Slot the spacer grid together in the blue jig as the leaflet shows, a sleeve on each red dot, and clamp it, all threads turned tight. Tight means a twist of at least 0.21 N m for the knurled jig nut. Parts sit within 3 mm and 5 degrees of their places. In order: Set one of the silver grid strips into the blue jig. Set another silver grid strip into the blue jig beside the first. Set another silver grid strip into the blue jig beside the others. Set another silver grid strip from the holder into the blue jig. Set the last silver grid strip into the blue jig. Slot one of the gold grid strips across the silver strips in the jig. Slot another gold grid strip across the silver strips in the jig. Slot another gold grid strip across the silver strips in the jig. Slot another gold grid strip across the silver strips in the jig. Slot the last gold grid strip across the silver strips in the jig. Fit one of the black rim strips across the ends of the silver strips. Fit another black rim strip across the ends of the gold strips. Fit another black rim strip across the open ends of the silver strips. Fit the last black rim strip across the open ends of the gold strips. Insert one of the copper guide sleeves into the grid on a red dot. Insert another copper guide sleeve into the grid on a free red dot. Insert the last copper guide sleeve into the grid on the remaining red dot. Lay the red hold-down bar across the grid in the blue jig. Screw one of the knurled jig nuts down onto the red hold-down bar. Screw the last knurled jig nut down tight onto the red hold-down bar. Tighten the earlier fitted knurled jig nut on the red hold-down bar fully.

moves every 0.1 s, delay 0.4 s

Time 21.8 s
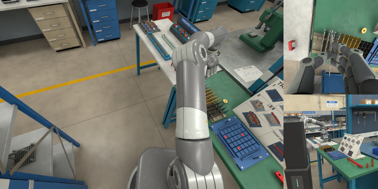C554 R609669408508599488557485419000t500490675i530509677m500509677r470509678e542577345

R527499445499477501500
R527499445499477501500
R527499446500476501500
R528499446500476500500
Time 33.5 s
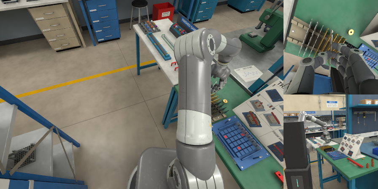C554 R618669385510599491576486437000t500490674i530509677m500509678r470509677e540560336

R524500446500477501500
R524500446500477501500
R524499445500477501500
R524499446499476500500
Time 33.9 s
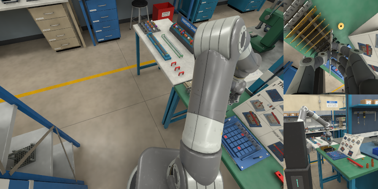C554 R629669361512599496594487469000t500490674i530509677m500509678r470509677e549546323

R523501449499477500500
R520506454500480501500
R514519467500486501500
R508531482500492500500
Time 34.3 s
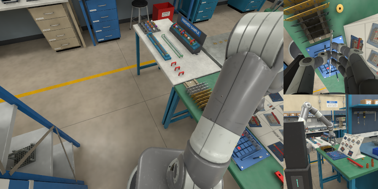C554 R640669336511599501599489504000t500490674i530509677m500509678r470509677e561537308

R503531494499497500500
R500522498
R500510500
R499503500
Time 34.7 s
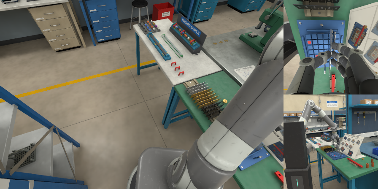C554 R648673317510599504594489533000t500490674i530509677m500509678r470509677e573535299

hold
R500500500
hold
hold
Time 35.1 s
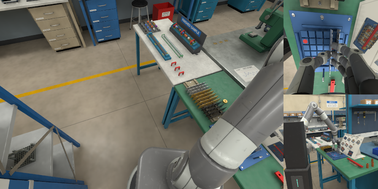C554 R649683315509599503593490536000t500490674i530509677m500509678r470509677e579540301

hold
R500500500500500499500
R500501501500500498500
R499503501
R500504500
R500504500
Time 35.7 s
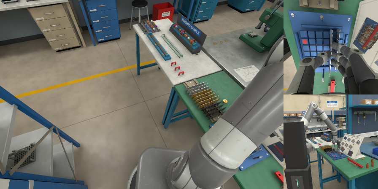C554 R649684315510599504593490536000t500490674i530509677m500509678r470509677e579540301

R500503500
R500503500
R500504500
R500504500
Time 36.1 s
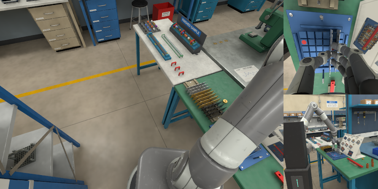C554 R649685315511599503593488536000t500490674i530509677m500509678r470509677e579540301

R500504500
R500503500
hold
hold
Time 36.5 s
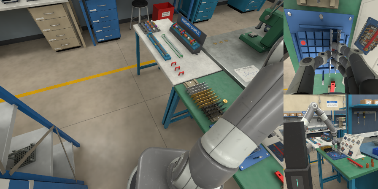C554 R649687315511599503593488536000t500490674i530509677m500509678r470509677e580541302

hold
hold
Rt500512494i500493497m500492497r500493497
Rt500501500i500499500m500499500r500499500
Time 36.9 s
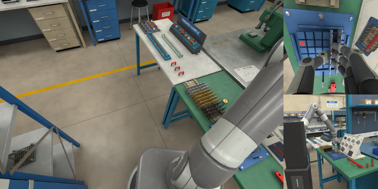C554 R649688315511599504593488536000t500490674i530509677m500509677r470509677e581542302

Rt500498500i500501500m500501500r500501500
Ri500502500m500502500r500502500
hold
hold
R500493500
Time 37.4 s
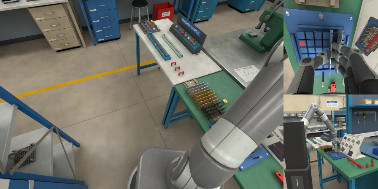C554 R649688315511599504593488536000t500489675i530510678m500510678r470510678e581541302

R500482500
R497472504500502500500
R493467513500506500500t500499500i500501500m500501500
R488473527500512500500t500498501r500501500
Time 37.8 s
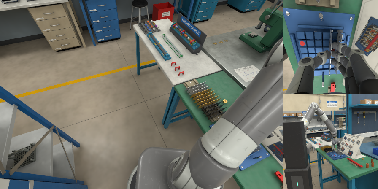C554 R649688315511599503593488536000t500488675i530511678m500511678r470512678e581541302

R482486541500519500500t500497501
R478497551499523500500i500501500m500501500
R476501555499525499500e468516539
R475501556500526499500e466519538
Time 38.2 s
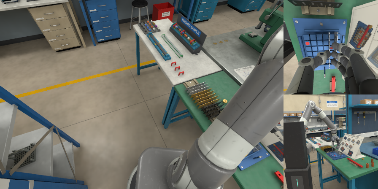C554 R647675319512599503595488529001t500488675i530511678m500512678r470512678e573537300

R475500555500525499500e468521535
R475500555500525499500e470524533
R476500556501526500500e472527531
R476500555501526500500e475529529
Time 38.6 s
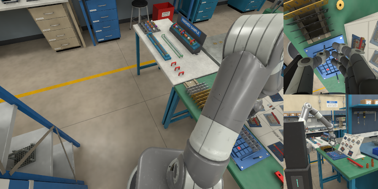C554 R637673342513599498599487494004t500486675i530512678m500513678r470512678e560540313

R476500554500525499500e478531527
R476501555500525499500
R475501556500525499500
R476500555500525500500
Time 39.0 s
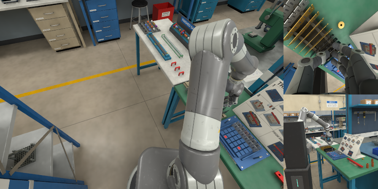C554 R626673366512599493589486456004t500485675i530513678m500513678r470512678e546551328

R476500554501525500500
R480505548501523500500
R484514540501519500500
R490520527501512500500
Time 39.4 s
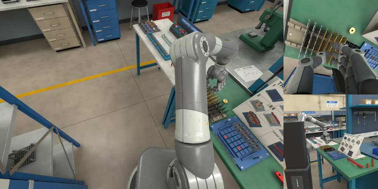C554 R615673391510599488565484425004t500485675i530513678m500513678r470512678e538566340

R496521512501505500500
R500515502501502500500
R501507500
R501502500
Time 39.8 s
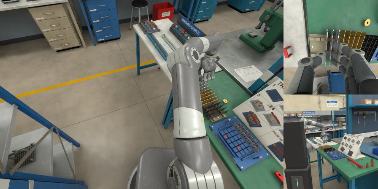C554 R606677411506599485538484409004t500485675i530513678m500513678r470512678e539583348

hold
hold
hold
R500507500499499501500
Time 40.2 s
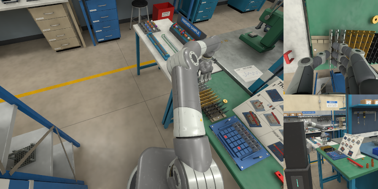C554 R605683413506599485535484408004t500485675i530513678m500513678r470512678e540588350

R500513500
R501513499499500501500
R500509499
R500507500
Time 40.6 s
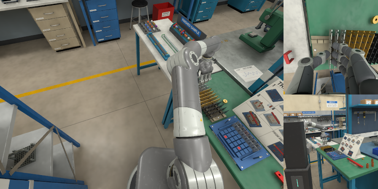C554 R605683413506599486535484408004t500485675i530513678m500513678r470512678e540588350

R500506501
R500505502
R499504501
hold
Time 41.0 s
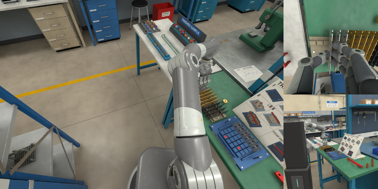C554 R605688412504599484535484408004t500485675i530513678m500513678r470512678e542591351

hold
hold
Rt500503500i500497500m500496500r500497500
Rt500504500i500496500m500495500r500496500
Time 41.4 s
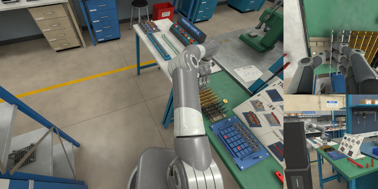C554 R605690413504599484536484408004t500485675i530512678m500513678r470512678e542593351

hold
Rt500504500i500496500m500501500r500499500
Rt500508496i500496498m500495498r500496498
Rt500518491i500491496m500489495r500491496
Rt500525485i500486493m500484493r500486493
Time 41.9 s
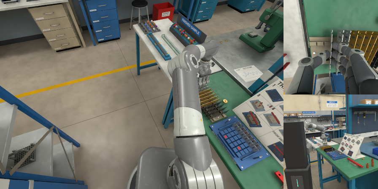C554 R605690413505599484535484408000t500487676i530511678m500510678r470511678e542593351

hold
Rt500524486i500486494r500486494
hold
hold
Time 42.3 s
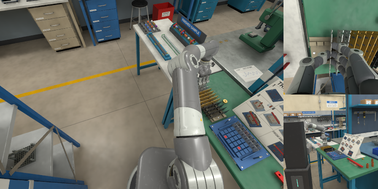C554 R605690413504599484535484408000t500490675i530509678m500509678r470509677e542593351

R500496500
R500491500
R501485500
R501481499
R501474499
R501468497500499500500
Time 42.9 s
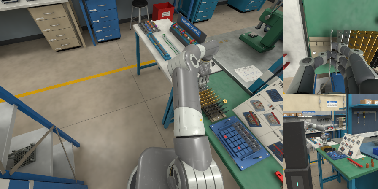C554 R605689413504599484535484408000t500490675i530509677m500509678r470509677e542592351

R505466486500494500500
R510469472500488500500
R515481458500481500500
R519493449500477501500e491463480
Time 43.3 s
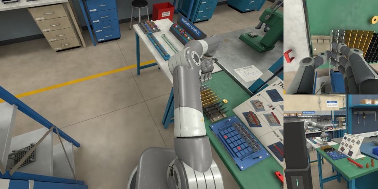C554 R605679413505599485536484408000t500490675i530509677m500509678r470509677e541588350

R520499444500475501500
R522500442501474500500
R522499441501474500500
R522499441500474500500
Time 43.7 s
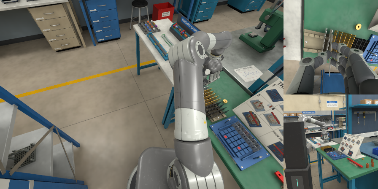C554 R611669398508599487555485418000t500490675i530509677m500509678r470509677e538573343

R521500442499474501500
R521500442499474501500
R522499442500474501500
R522499441500474501500
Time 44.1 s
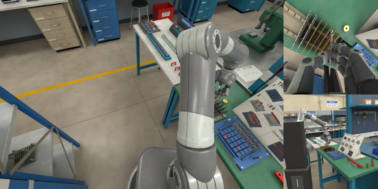C554 R621669373511599493583487446000t500490675i530509677m500509678r470509677e539555332

R522499441500474501500
R522500443500474501500
R521501444500475501500
R519504448499477501500
